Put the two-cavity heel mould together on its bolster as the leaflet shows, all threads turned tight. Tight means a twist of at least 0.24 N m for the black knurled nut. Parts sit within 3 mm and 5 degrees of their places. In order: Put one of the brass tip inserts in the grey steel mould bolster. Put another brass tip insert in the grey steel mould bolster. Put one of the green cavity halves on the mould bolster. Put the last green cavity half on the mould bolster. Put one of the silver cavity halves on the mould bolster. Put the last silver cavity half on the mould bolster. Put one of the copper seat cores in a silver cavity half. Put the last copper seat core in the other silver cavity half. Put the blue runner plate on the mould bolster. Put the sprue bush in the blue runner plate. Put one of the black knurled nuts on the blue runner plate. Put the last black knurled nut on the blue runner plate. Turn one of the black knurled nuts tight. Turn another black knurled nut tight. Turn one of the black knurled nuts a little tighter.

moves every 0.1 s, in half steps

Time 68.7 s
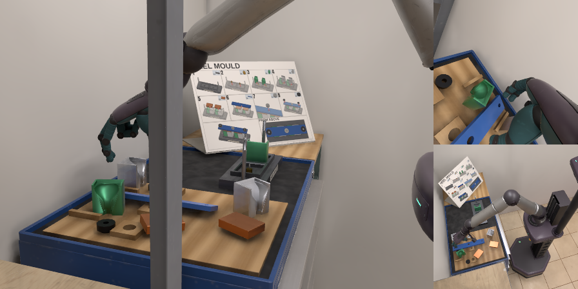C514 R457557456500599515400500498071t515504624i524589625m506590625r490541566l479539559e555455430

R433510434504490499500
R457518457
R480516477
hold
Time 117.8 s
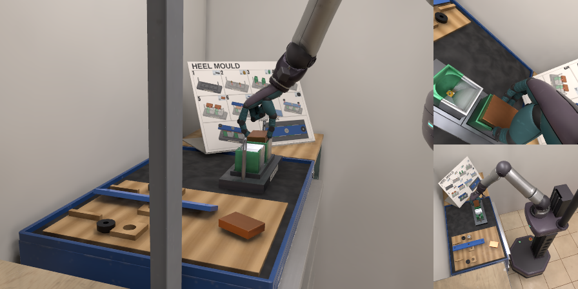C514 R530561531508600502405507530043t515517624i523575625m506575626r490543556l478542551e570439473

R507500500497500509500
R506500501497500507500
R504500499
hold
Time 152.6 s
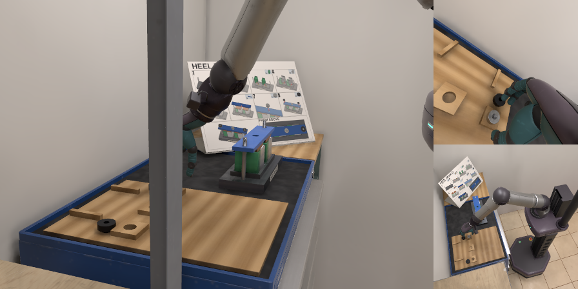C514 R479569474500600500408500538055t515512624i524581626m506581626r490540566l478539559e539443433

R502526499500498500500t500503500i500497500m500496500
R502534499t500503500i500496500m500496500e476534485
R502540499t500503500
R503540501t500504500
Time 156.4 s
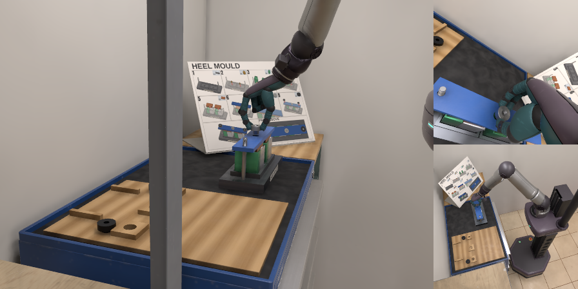C514 R528553520501600500411501545020t515531624i524565626m507567624r490542556l478541551e567430460

hold
hold
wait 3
R501496497
hold
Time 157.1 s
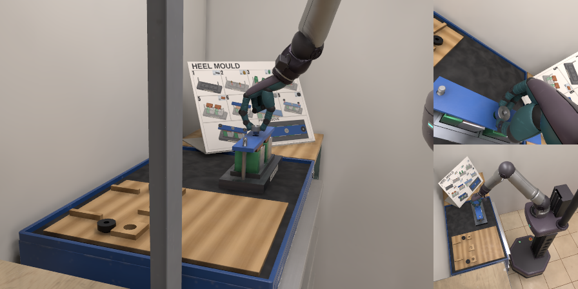C514 R528553520501600500411500545020t515531624i524565626m507567624r490542556l478541551e567430461

hold
hold
R498500497493500490500
R495500496488500479500t504518494i498487496m499496499r500501499
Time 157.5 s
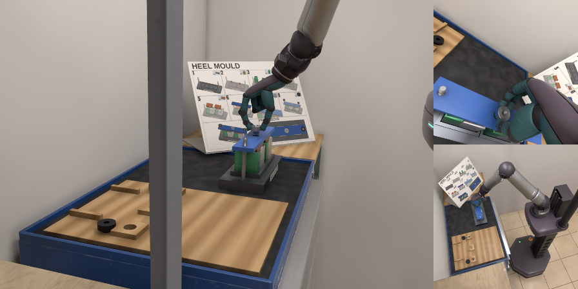C514 R528553520502600499411502545020t515531624i524565626m507567624r490542556l478541551e566430460

R492502498485500469500
R491502501485500469500
R494502502490500478500
R500504500
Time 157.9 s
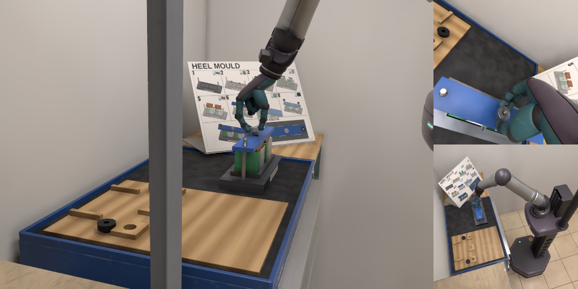C514 R526554519519598490413522544020t515531624i524565626m506567624r490543556l478541551e557434455

R502502499
R498502501
R497500502500500500500
R497500502501500502500
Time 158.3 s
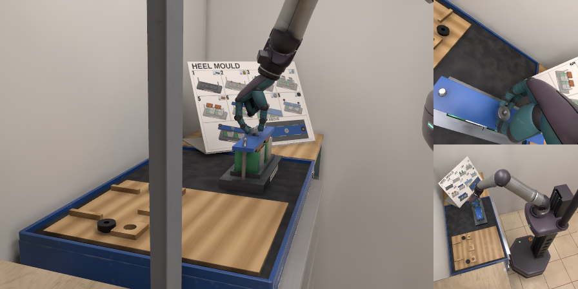C514 R526554520520597490413522544020t515531624i524565626m506567624r490543556l478541551e556436455

R502500499505500511500
R507502496510500519500
R512504492513500527500
R513506491514500529500
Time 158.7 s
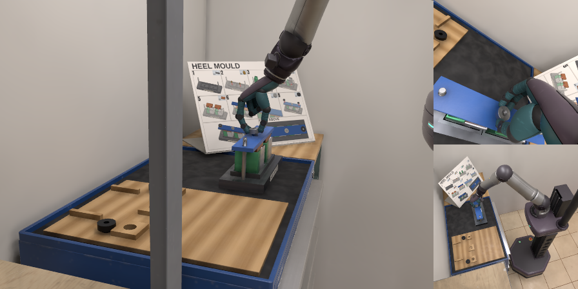C514 R526555520511599495411512545020t515531624i524565626m506567624r490543556l478541551e562433459

R513508494512502521500
R509506496509502513500e534494526
R505504497i498486495
hold
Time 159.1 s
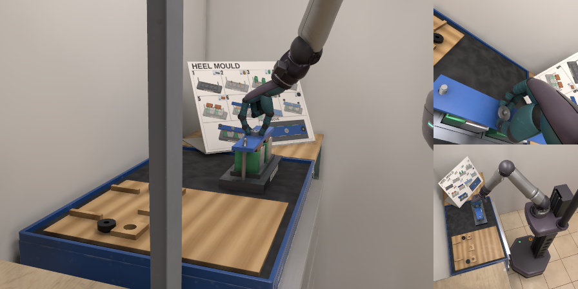C514 R527556519500600500411500546020t515531624i524565626m506567624r490543556l478541551e569431464

hold
hold
R503500498t502513496i498489497m500497499
Rt501504499i499496499m500499500
Rt500499500i500501500m500501500
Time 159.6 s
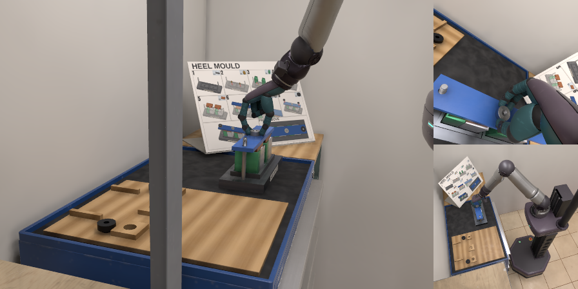C514 R527556519500600500411500546021t515530624i525565626m506567624r490543556l478541551e569431464

Rt500497500i500503500m500503500
Rt500495500i500505500m500505500
Rt500488500i500512500m500511500r500498504l500500503
Rt500490500i499513499m500507500r500499504l500499503
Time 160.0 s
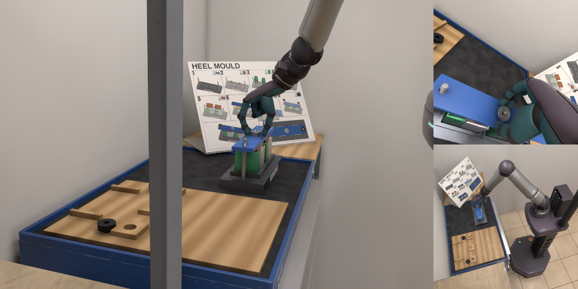C514 R527556519500600500411500546033t515524624i525570625m506573625r490542556l478541551e569431464

Ri499511499m501503500r500498507l501498506
Ri499504500l500499504
Ri500498501m500499501r500500504l500500503
R501494497i500496501r500500502l500500502
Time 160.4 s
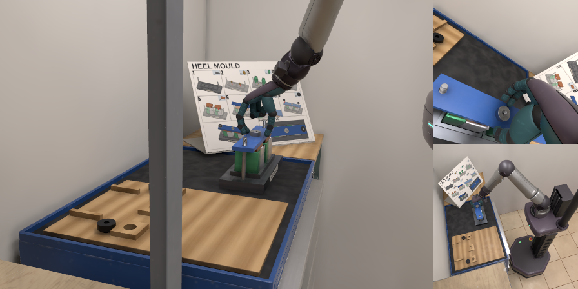C514 R527556519500600500411500546046t515518624i524580625m506577625r490541563l478540557e569431464

R498476494r500500502
R490460485500504500500
R467456457500512500500r500500501l501500501
R442468426498522501500r500500501
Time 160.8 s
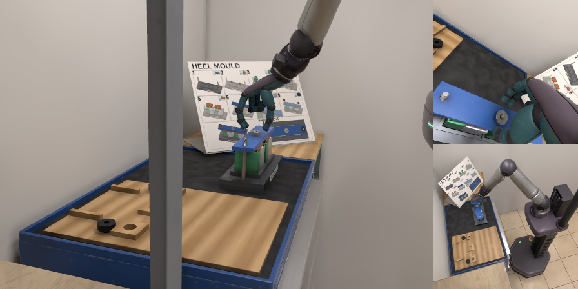C514 R525551517500600500412500548044t515517624i524577626m506576626r490540565l478539558e570427460

R421480401500528500500
R412490388500532500500
R411494384500534500500
R410498382500534500500
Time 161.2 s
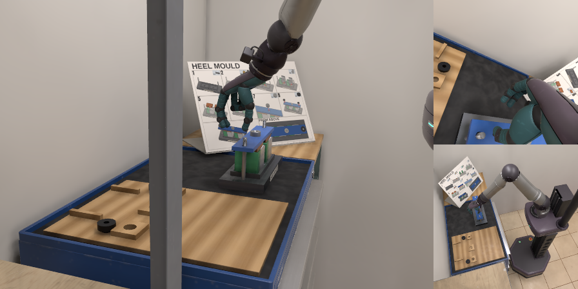C514 R513549502500600500421500561044t515517624i524577626m506576626r490540566l479540559e562424444

R410498385500534500500
R408498386500534500500
R408496386500534500500
R408498386500534500500e462532381
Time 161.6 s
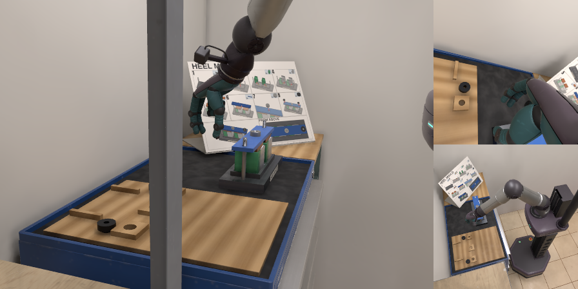C514 R497549481500600500436500576044t515517624i524577626m506576626r490540566l479540559e551427419

R407498384500534500500e471534397
R408498386500534500500e473538412
R409498387500536500500e474542424
R409500387500534500500e471548435
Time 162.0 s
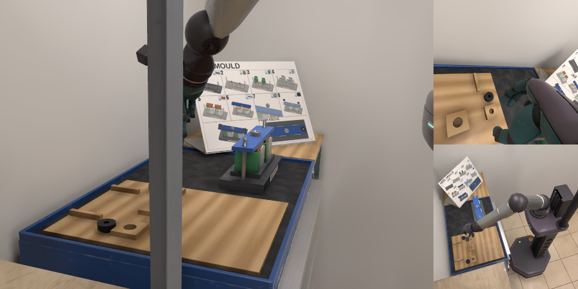C514 R478548459500600499455501589044t515517624i524577626m506576626r490540566l479540559e546434403

R411506386500534500500e467558443
R412514388500534500500e461572449
R414532391500532500500e454588456
R421552401500530500500e451604465
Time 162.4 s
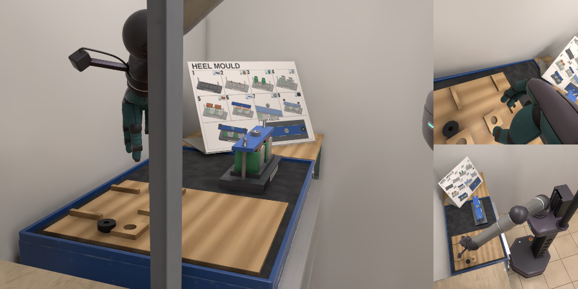C514 R462551439500600500475500597044t515517624i524577626m506576626r490540566l479540559e540445393

R439576423500524500500e450610475
R459592445500516500500e457606485
R480588473
R493574490499504503500
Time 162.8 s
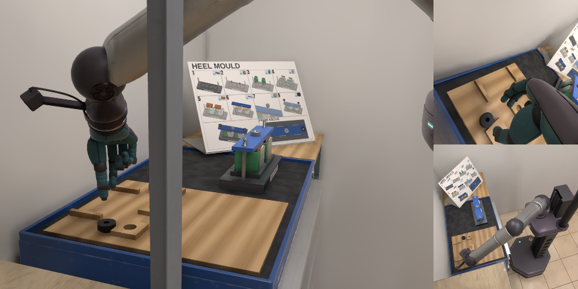C514 R453566427501600500486500599044t515517624i524577626m506576626r490540566l479540559e532463390

R502544499
hold
hold
hold
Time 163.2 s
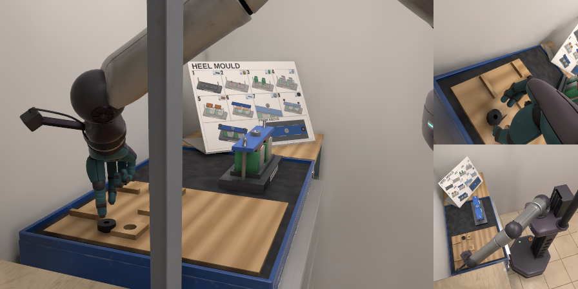C514 R453571427500600500487500599044t515517624i524577626m506576626r490540566l479540559e531467389

hold
hold
R503498505
hold
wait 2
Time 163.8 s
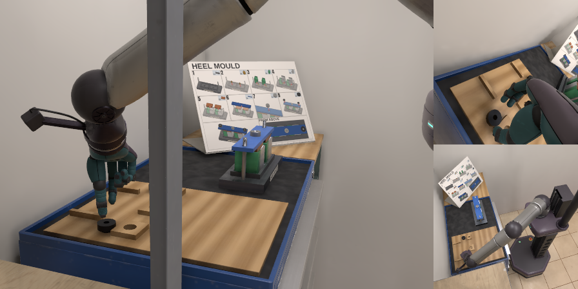C514 R453571427500600500487500599044t515517624i524577626m506576626r490540566l479540559e531467389

R504498502
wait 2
R503518501
R504538499500498500500
R504552499
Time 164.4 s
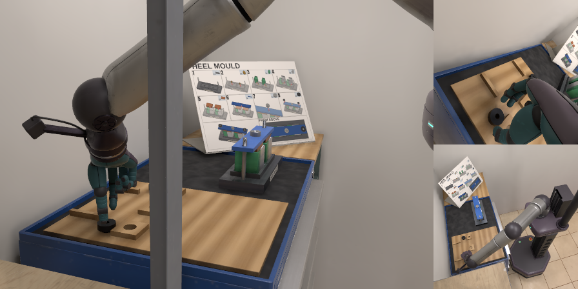C514 R453574427500600500487500599044t515517624i524577626m506576626r490540566l479540559e530469389

R503548501
R503532501500500500500
hold
hold
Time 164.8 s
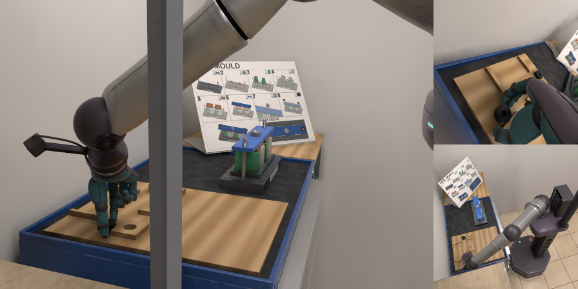C514 R453581427500600500486500599044t515517624i524577626m506576626r490540566l479540559e529474389

hold
Rt500504501i500494500m500494500
hold
Rt500504501i500494500m500494500
Rt500505500i500494500m500494500
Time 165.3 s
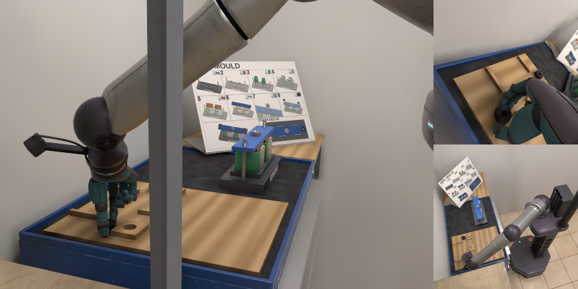C514 R453581427500600500486500599034t515521625i524570626m506570626r490540566l479540559e529474389

Rt500506500i500494500m500494500
Rt500506500i500494500m500494500
Rt500502499i500498499m500499499
Rt501514496i499493498m500494497r500500499l500500499
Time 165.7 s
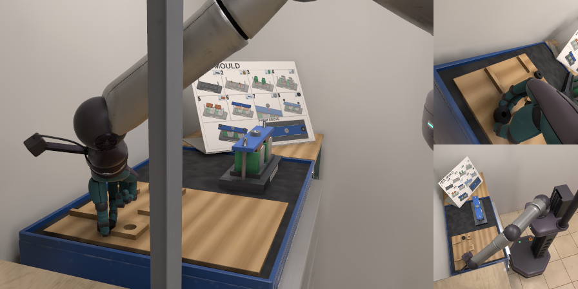C514 R453581427500600500486500599028t515524625i524566626m506567626r490540566l479540559e529474389

Rt502526492i498488496m500488495r500500497l500500497
Rt503533487i498484494m500484493
R504494502t503532488r500500497
R505472504i498483495m499483493r500500497l501501498
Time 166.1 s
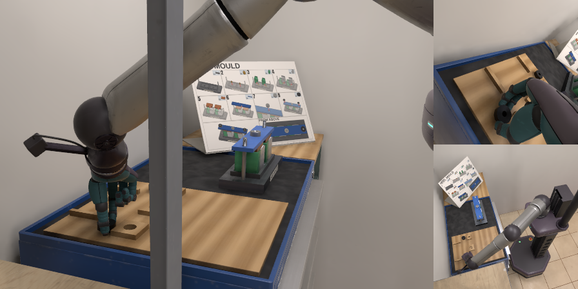C514 R453581427500600500486500599024t515527624i525565625m507566625r490540562l479540556e529474389

R508446509500498500500l501501498
R521420529500494500500i497484495r500500497l500501498
R540408553500488500500
R556410578500482500500r500501497l500500498
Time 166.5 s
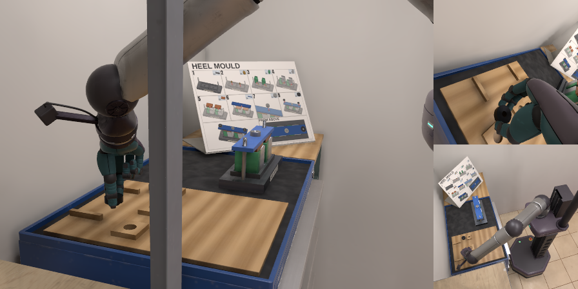C514 R457568433500600500482500598024t515526624i525565625m506566625r490540559l479541554e532463390

R569420594500480500500
R574430602500478500500r500501498l500501498
R577434605500476500500
R579436606500476500500r499501499
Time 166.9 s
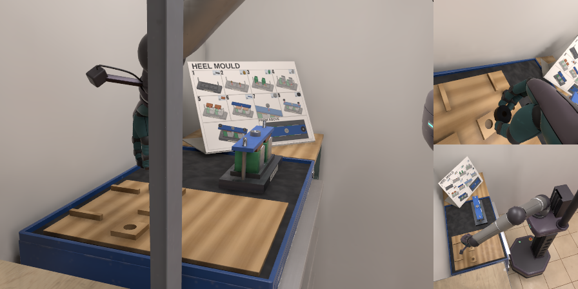C514 R469555450500600500468500595024t515526624i525565625m506566625r490542557l478542552e539445396

R580442607500476500500
R583454611500476500500
R583466615500474500500
R584480617500472500500
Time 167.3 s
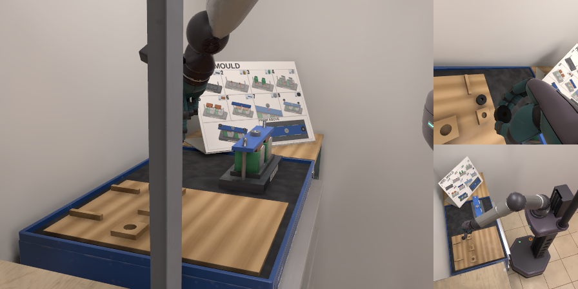C514 R483548470500600500454500589024t515526624i525565625m506566625r490542557l478542551e546433407

R584490617500472500500
R586496616500474500500
R586498616500474500500
R587498617500474500500
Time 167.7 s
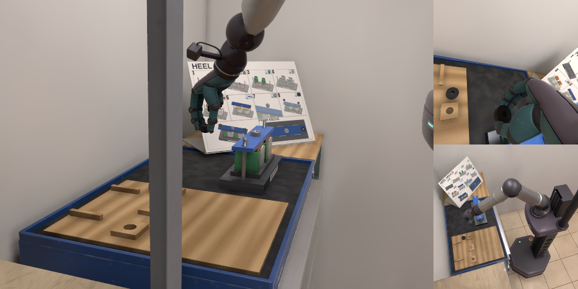C514 R497547490500600500440500580024t515526624i525565625m506566625r490542557l478542551e551427426

R586498616500474500500
R579496609501476502500
R572498599500478500500
R566498589498478501500
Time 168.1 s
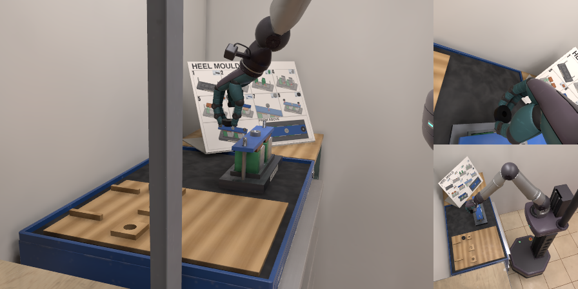C514 R510548509501600500429500570024t515526624i525565625m506566625r490542557l478542551e565425451

R562498584498480501500
R561498582499482503500
R562496584501482502500
R566498589501480502500e671570615
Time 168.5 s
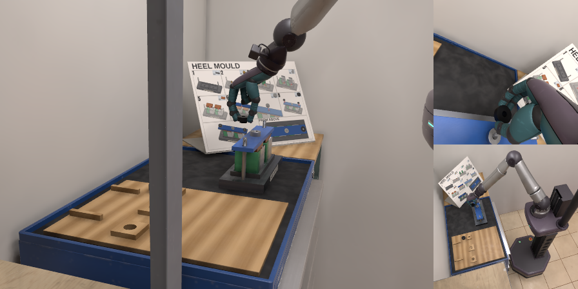C514 R519548522501600500422501562024t515526624i525565625m506566625r490542557l478542551e589429474

R571496597501478502500e682592605
R575496604499476503500e680614592
R575496604499476503500e662624571
R562504584499482503500e618610549
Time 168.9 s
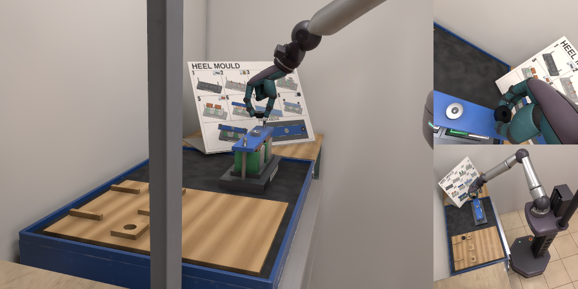C514 R531548540501600500414500551024t515526624i525565625m506566625r490542557l478542551e619446491

R545514557501486502500e572584529
R522512526
hold
R502500499
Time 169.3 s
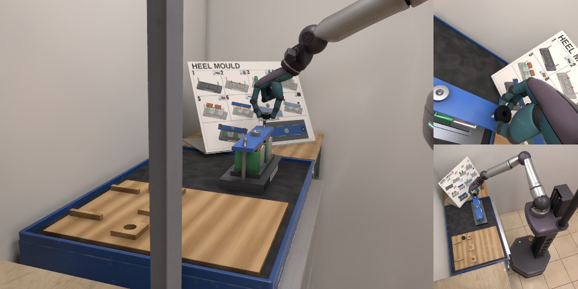C514 R536550547500600500411500546024t515526624i525565625m506566625r490542557l478542551e628457495

hold
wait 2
Rt504532488i497483494r500501499
R500498493
hold
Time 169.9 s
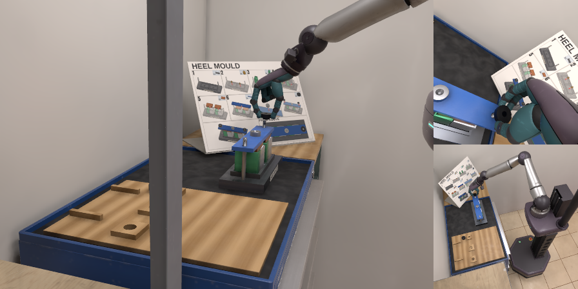C514 R536550547500600501411500546024t515526624i525565625m506566625r490543556l478542551e628457495

hold
hold
R499498498499500498500
R493498500493500490500
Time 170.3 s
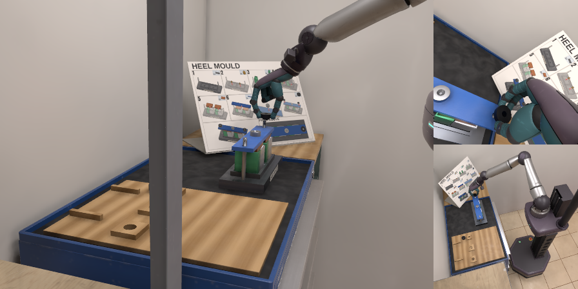C514 R536550547500600500411500546024t516526624i525564625m506565625r490543556l478542551e628457495

R485500503488500479500
R483502504485500469500
R488504503485500469500
R493502500488500479500
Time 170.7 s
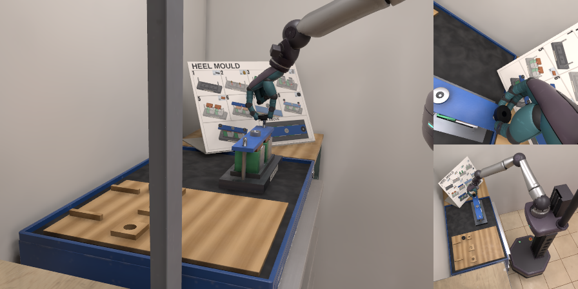C514 R534551548517598491413519545024t516526624i525565625m506565625r490543556l478542551e618457496

R499502498
R505502497
R507500496
R506500494
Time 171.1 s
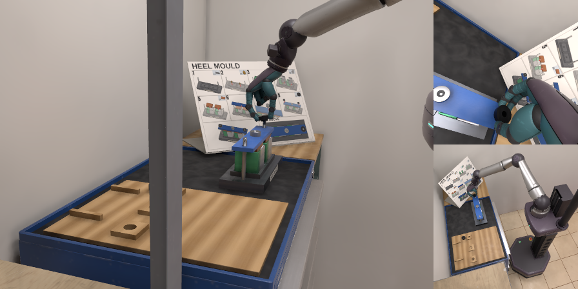C514 R535551547519598490413522544024t516526624i525565625m506566625r490543556l478542551e616458497

R506500494
R507500493506500508500
R510500493510500519500
R512500492515500526500
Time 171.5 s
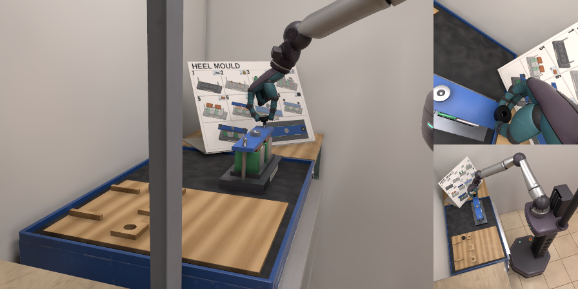C514 R535552547513599494412514545024t516526624i525565625m506566625r490543556l478542551e619457496

R511500491514500529500
R507502493513500523500
R506502494507500514500
hold
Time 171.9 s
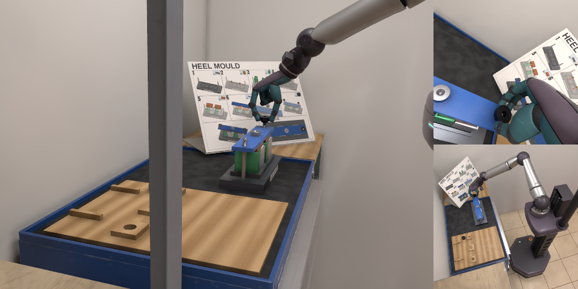C514 R535552547501600500411500546024t516526624i525565625m506566625r490543556l478542551e626457495

hold
hold
hold
R502508496
R502516496
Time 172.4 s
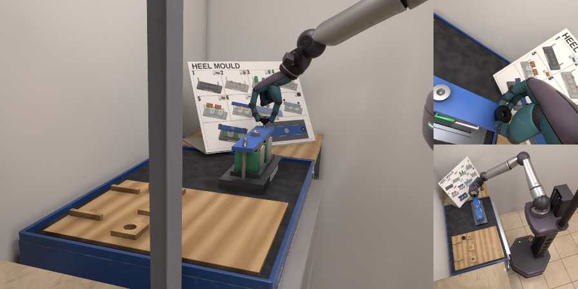C514 R535553547500600500411500546024t516526624i525565625m506566625r490543556l478542551e627458495

R502516496
hold
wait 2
R502500496500500500500t501516495i498491497m500491497
Rt500499500i500499500m500499500
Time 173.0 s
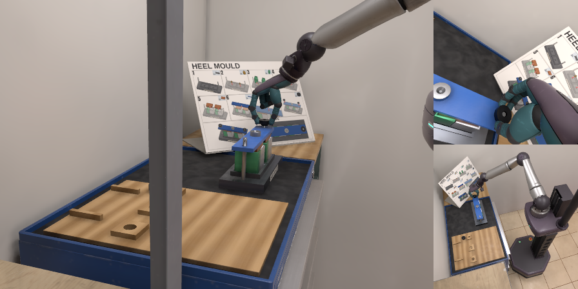C514 R535554547500600500411500546024t516526624i525565625m506566626r490543556l478542551e626459496

Rt500498500i500502500m500502500
Rt500496500i500504500m500504500
Rt500491500i500511500m500510500r500499502l500499501
Ri499511500m500511500r500497503l500500503
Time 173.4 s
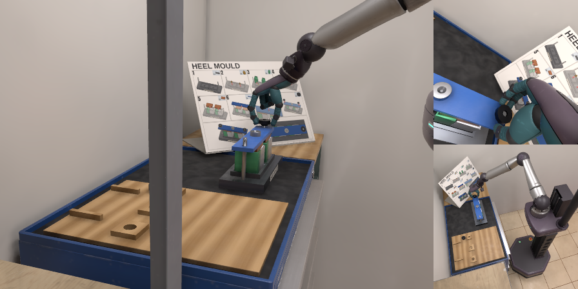C514 R535555547500600500411500546039t515519624i525573626m506574626r490542557l478541552e626459496

R501498497t500495500i499507500m500506500r500498506l500499504
Rt500499500i499501500r500499504
Rt500501500m500498500r500500503l501498504
Rr500500502
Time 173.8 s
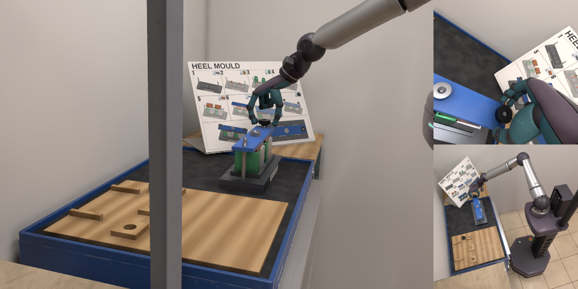C514 R535555547500600500411500546045t515517624i524576626m506577626r490540562l478540557e626459496

R499486496r500500502l501499503
R493466490500502500500r500500502
R473460470500510500500r500500502e468444480
R443472439500522500500r500500502l500500501e408406465
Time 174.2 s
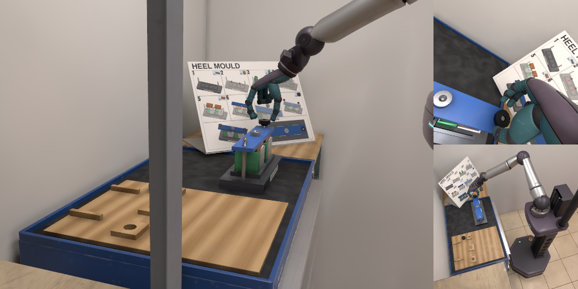C514 R533550544500600500413500549044t515517624i524576626m506576626r490540565l479539559e625455494

R422488417500530500500e352386447
R414494413500530500500e325390426
R420496419500530500500e317408408
R426494424500530500500e316428391
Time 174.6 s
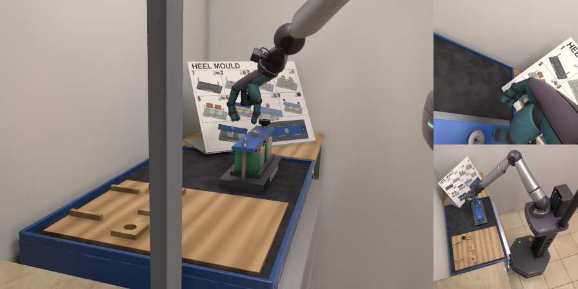C514 R518550530500600499423501563044t515517624i524576626m506576626r490540566l479539560e597436483

R429494425501530502500e321448378
R426492424503528501500e335466369
R421494420502528499500e348486363
R415494415502532499500e364500360
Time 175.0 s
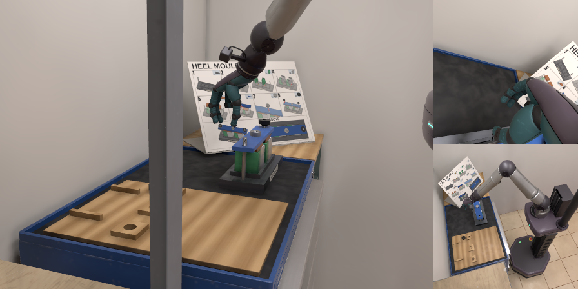C514 R505550516500600499435500576044t515517624i524576626m506576626r490540566l479539560e568429461

R409494409500534500500e380512358
R403496401502536499500e396522360
R396498394500538500500e411530369
R391498390502540499500e426538384
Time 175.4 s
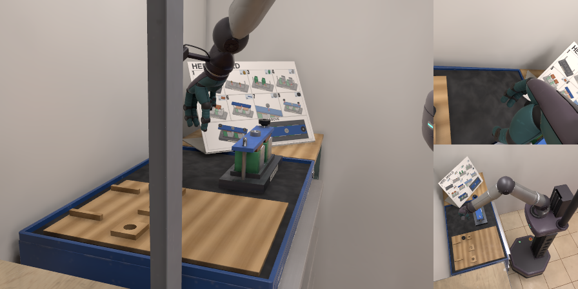C514 R491549502500600499451500587044t515517624i524576626m506576626r490540566l479539560e550432438

R391500390500540500500
R396504394502540499500
R411520405500534500500
R440546434500524500500
